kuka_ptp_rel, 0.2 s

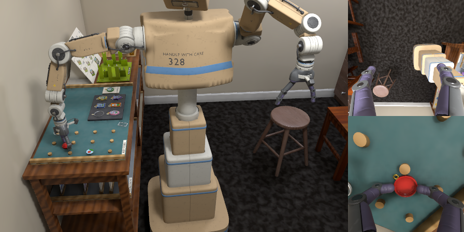R joints -16 87 -58 78 -16 8 57, 78 -640 14, 0 0 -100, 87 49 0, 41, tips 0 -30 130, 0 28 130. L joints 141 -13 131 110 49 38 -92, 358 387 385, 0 0 -100, 0 -100 0, 126, tips 0 75 146, 0 -74 147. Torso joints 635. Base. Camera 1364 -205 1070, -81 8 -58, 11 99 -1

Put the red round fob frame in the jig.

R: PTP_REL {A1 -3.06, A2 4.30, A3 -2.39, A4 5.72, A5 5.47, A6 -1.24, A7 -0.75}
R: GRIP(26.1)
L: PTP_REL {A1 -0.01, A2 0.04, A3 -0.03, A4 0.01, A5 0.00, A6 -0.01, A7 -0.06}
